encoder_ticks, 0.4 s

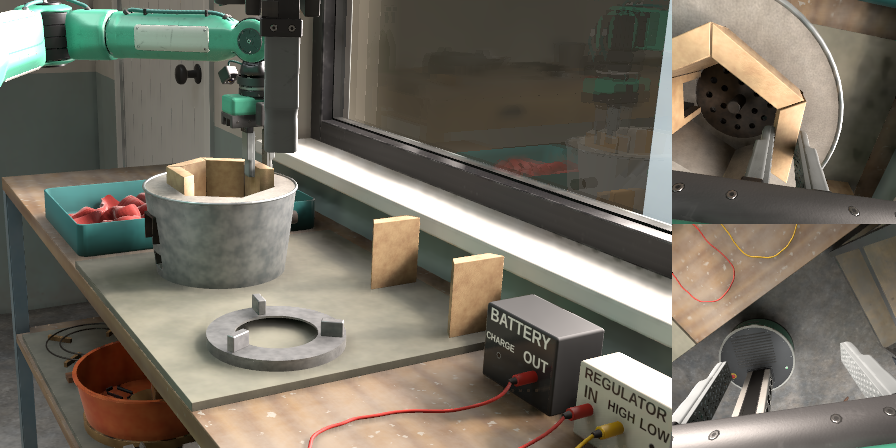R joints -22 136 38 107 -48 84 -141, 497 -293 399, 0 0 -100, 0 -100 0, 110. L joints 113 86 -111 106 92 -91 135, 474 541 174, 0 0 -100, 91 41 0, 20. Torso joints 623. Base. Camera 488 -933 507, 8 96 -28, 100 -7 3
1796,3601,2481,3265,1507,3004,445,110,3335,3027,785,3258,3092,1011,3579,20,623,0,0,2048

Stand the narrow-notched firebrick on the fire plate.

1795,3601,2481,3264,1507,3004,445,110,3331,3027,784,3258,3091,1014,3578,39,623,0,0,2048
